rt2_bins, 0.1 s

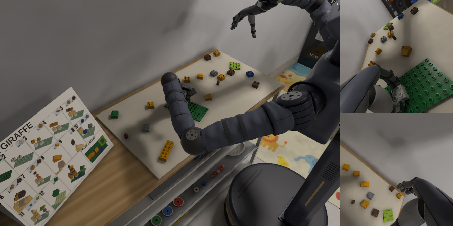R 493 -135 297, 0 0 -100, 100 0 0, 96, tips 15 -12 123, 21 106 124, 4 106 125, -13 107 122, -28 104 102. L 541 212 35, 0 0 -100, -22 98 0, 27, tips 15 -25 124, 24 -67 125, 6 -67 125, -10 -43 56, -22 -42 51. Camera -72 937 889, 50 -51 -70, -71 -70 0

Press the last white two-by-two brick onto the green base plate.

0 128 128 128 128 128 128 0 128 128 128 128 128 128 128 128 128 128 128 128 128 128 128 128 128 130 128 128 128 173 128 129 128 127 126 128 128 126 128 128 128 128 128 128 128
